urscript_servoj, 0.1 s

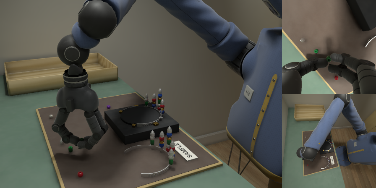R joints 130 2 -120 87 -64 40 20, 773 133 829, 0 0 -100, -90 43 0, 1, tips 0 -14 158, 15 12 160, -15 8 158. Torso joints 336. Base. Camera 767 857 1262, -20 -91 -37, -98 22 0
servoj([2.2629, 0.0395, -2.0960, 1.5244, -1.1100, 0.7049, 0.3451])
rq_move(253)
set_thumb([0.000, -0.014, 0.158])
set_index([0.015, 0.012, 0.160])
set_middle([-0.015, 0.008, 0.158])
set_torso([0.336])
set_base([0.000, 0.000, 0.0000])

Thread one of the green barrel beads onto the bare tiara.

servoj([2.3050, 0.1017, -2.0404, 1.6428, -1.1346, 0.6985, 0.4000])
rq_move(254)
set_thumb([0.000, -0.011, 0.156])
set_index([0.015, 0.007, 0.158])
